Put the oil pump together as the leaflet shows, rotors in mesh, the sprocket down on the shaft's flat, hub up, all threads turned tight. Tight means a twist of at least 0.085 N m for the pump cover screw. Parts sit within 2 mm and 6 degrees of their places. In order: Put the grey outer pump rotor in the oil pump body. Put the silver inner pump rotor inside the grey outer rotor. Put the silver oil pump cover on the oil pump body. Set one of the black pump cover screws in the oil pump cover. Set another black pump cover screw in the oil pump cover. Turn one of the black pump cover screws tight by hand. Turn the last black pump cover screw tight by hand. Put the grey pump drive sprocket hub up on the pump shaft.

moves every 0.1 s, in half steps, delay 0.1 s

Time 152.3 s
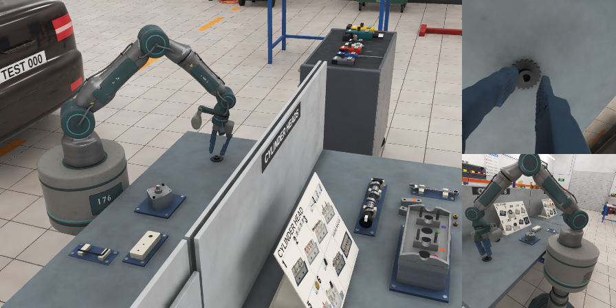C527 R471756753474597503404474514031e423627730

R498522502
R500522502
R500518500
R498510500
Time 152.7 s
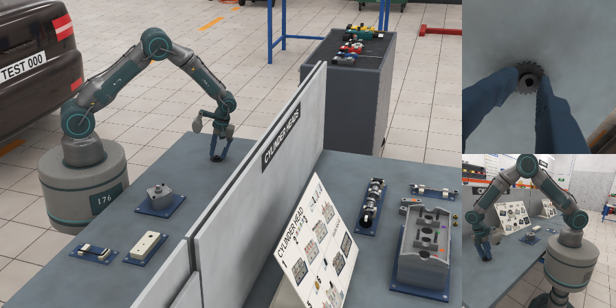C527 R471761754474597503404474514031e426630731

hold
R496502501
hold
hold
R496500501500498500497
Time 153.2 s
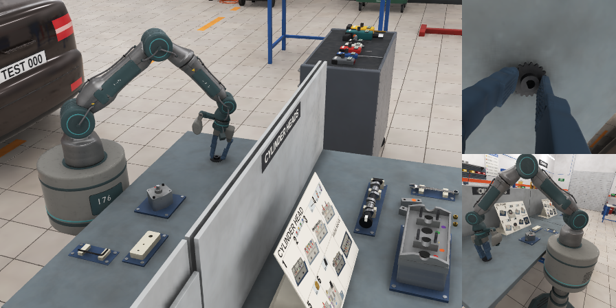C527 R472761754475597503404475514031e426630731

hold
R496500501500500502472
hold
hold
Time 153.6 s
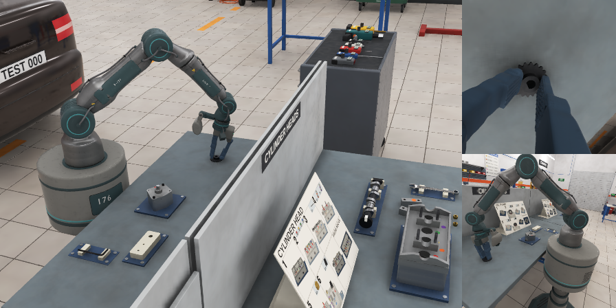C527 R471762754474597503404474513024e426630731

hold
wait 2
R498484498
R495470497500502498500
R490460485500510498500
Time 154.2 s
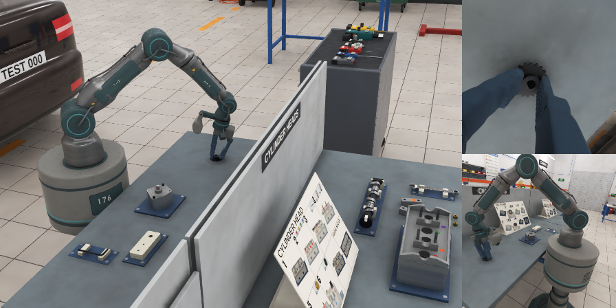C527 R471759753474597504404474514024e425629731

R482458474500520500500
R477464463500530500500
R476472458500536500500
R475478455500538500500
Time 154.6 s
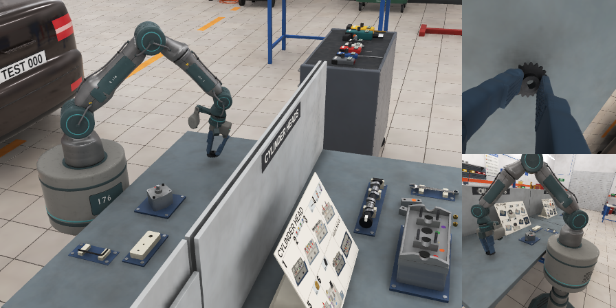C527 R467752746476597509409475533024e420621724

R473480455501538502500
R472482453500538500500
R473484453500538500500
R473484453498538501500
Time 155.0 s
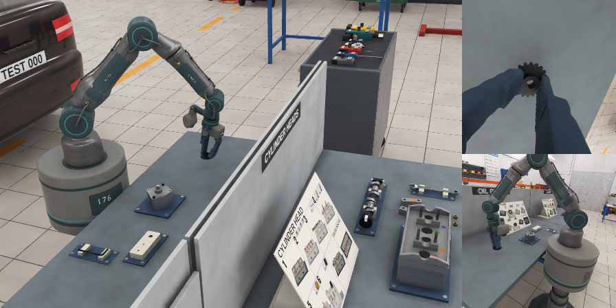C527 R462749736480597516422474557024e414614716

R472486453498540501500
R472486453500540500500
R473484454500538500500
R473484454500538500500
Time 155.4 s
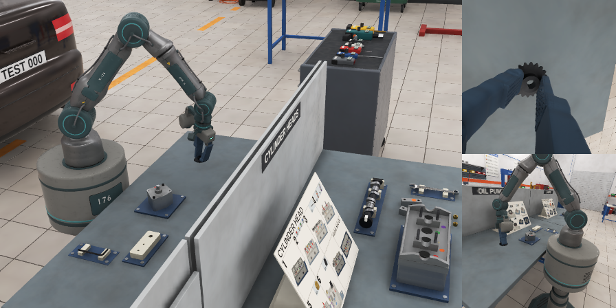C527 R457746726485596521443474578024e409609709

R473486453498538499500
R473484453498538499500
R473484452497538501500
R475486452499540502500
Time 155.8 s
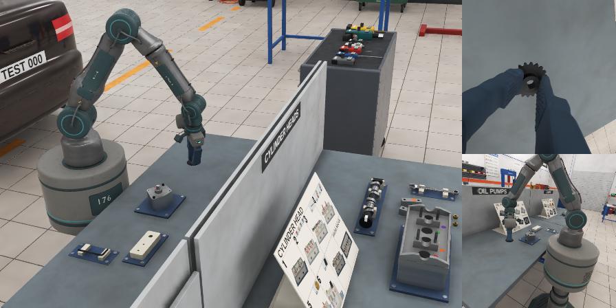C527 R452744717491597524464474590024e403606704

R475486451500540500500
R474486452500538500500
R472484452498538500500
R473486453498538500500
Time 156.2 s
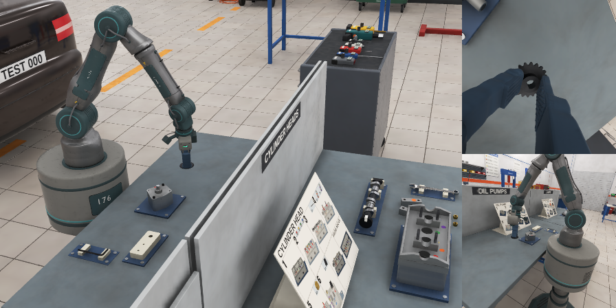C527 R447741705499597526496474596024e394601698

R474486453498538500500
R472486451500538500500
R473486451500538500500
R473484452498538500500
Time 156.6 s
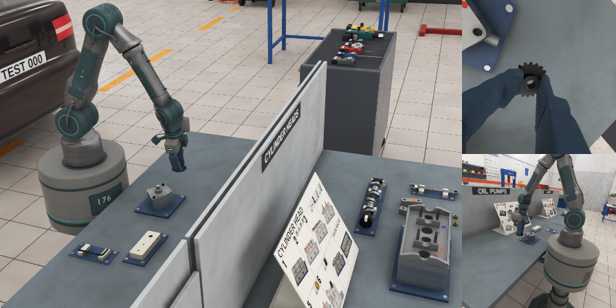C527 R442739696506596526520474594024e389598695

R474486453498540500500
R473486452498540501500
R474486450498538501500
R473486451498538501500
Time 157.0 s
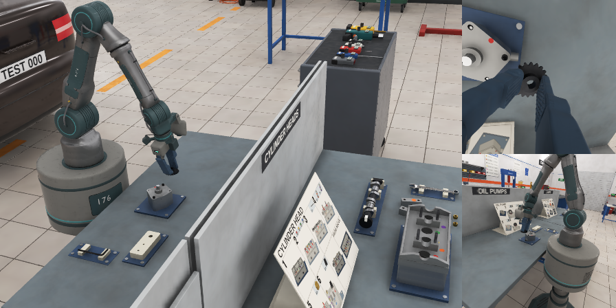C527 R437736685513597523547474584024e381596692

R473488451500538500500
R474490450500538500500
R473494449498538501500
R473502451497536500500
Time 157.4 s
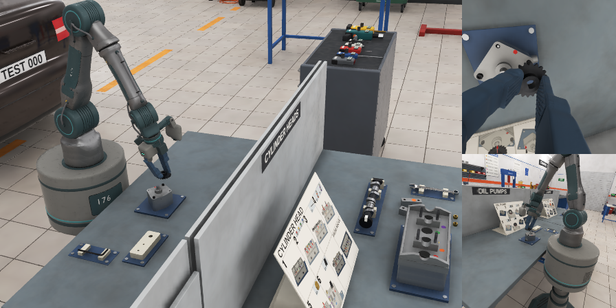C527 R431734673519597518572474565024e374594690

R475510459497530500500
R483518474499518502500
R494522488
R498514499
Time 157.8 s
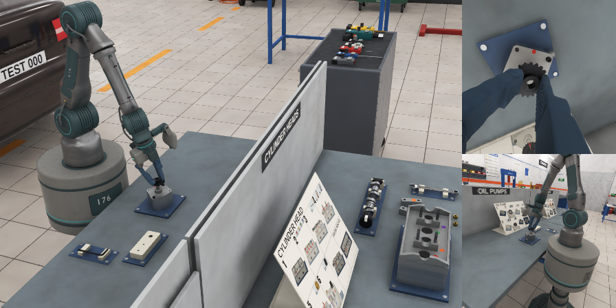C527 R428738666521597515580474554024e375595686

R499504502
hold
hold
R499498502501502498500
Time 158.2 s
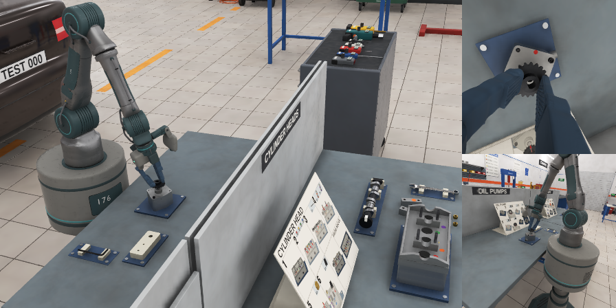C527 R428739666521597514580475554024e375595686

R498502503
R498504503501500498500
R499504502501500498500
R499506502
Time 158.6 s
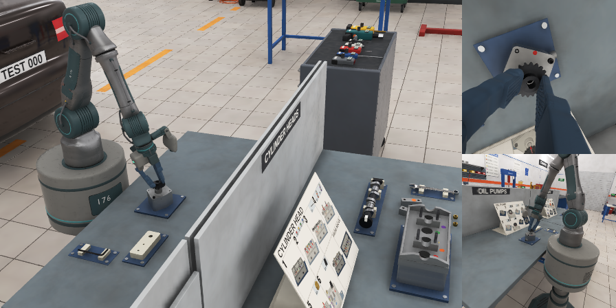C527 R428740667522596515580473553024e376595685

R499508502
R497508501
R497508501500502500500
R497508501
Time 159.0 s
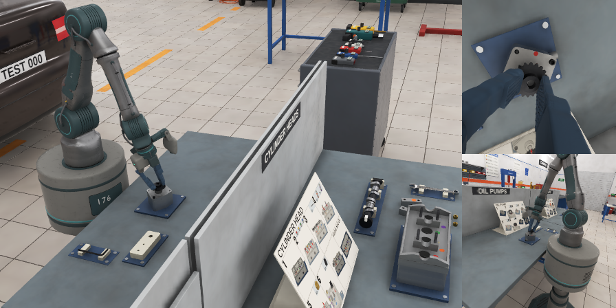C527 R428742667522596515581473552024e378596683

R499508502
hold
R496500502
hold
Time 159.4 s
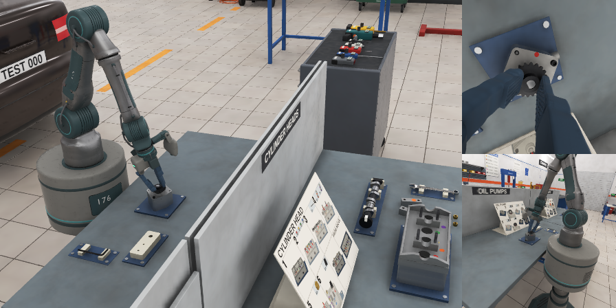C527 R428744667522596515581473552024e379597683

R497498501
hold
R499498502500500500510
R499498502500500500507
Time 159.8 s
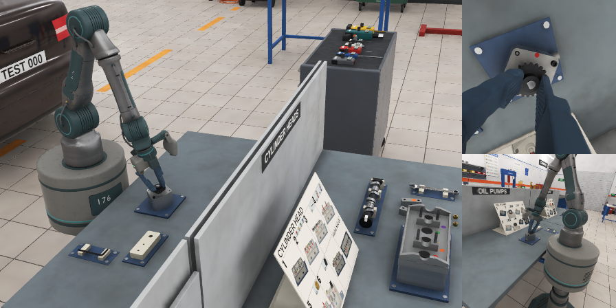C527 R428744667522596515581473552024e379597683

hold
R497498501
R497498501
R499496502
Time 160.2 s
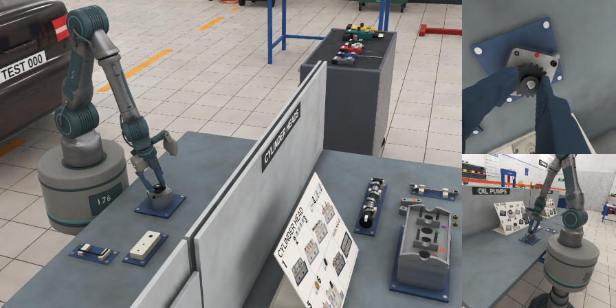C527 R428744667522596515581473552031e379597683

R501494503
hold
hold
hold
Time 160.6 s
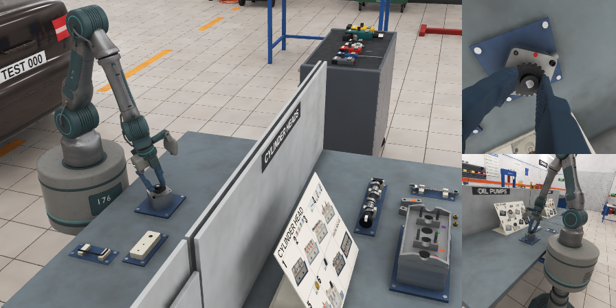C527 R428743667522596515581473552031e379597683

R499488502
R497474501500500500529
R497456501
R498442499499500502500
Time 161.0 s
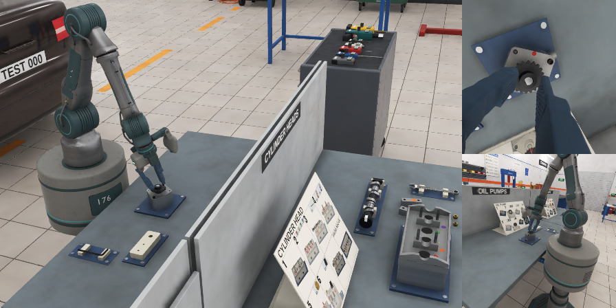C527 R428738667522596515581473552037e375595686

R500424500496500507500
R498410499491500511500
R496414500489500517500
R497426498489500517500
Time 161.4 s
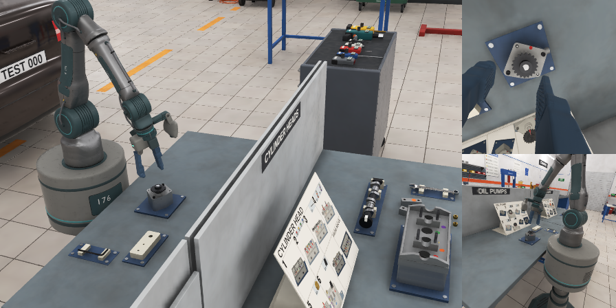C527 R427721667515598509583482554060e362590697

R498448496491500513500
R497468498495500508500
R497484501497500505500
hold
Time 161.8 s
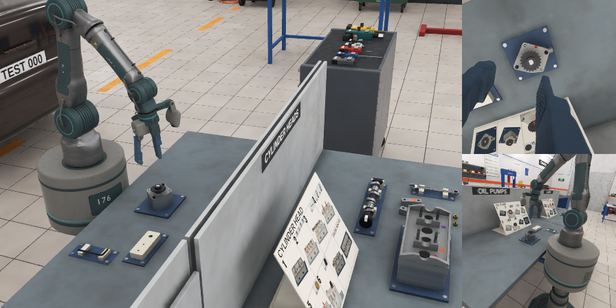C527 R427713666508600504584491554060e358590700

hold
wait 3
R498500503
hold
hold
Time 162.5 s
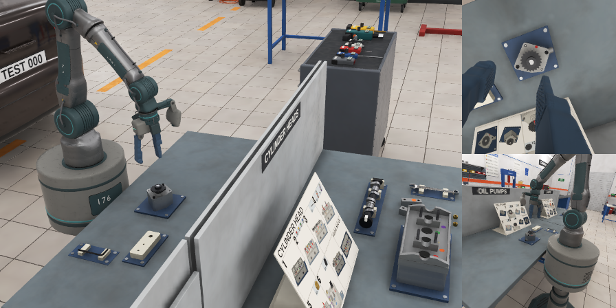C527 R427714667507600504584491554060e358590700

hold
hold
hold
hold
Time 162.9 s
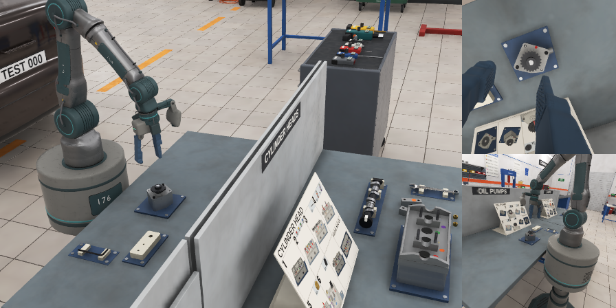C527 R427714667507600504584491554060e358590700

hold
hold
hold
hold
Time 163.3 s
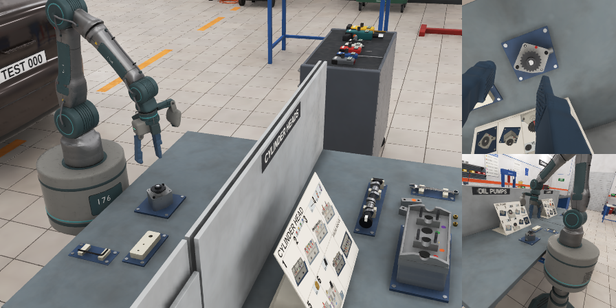C527 R427714667508600504584491554060e358590700

done
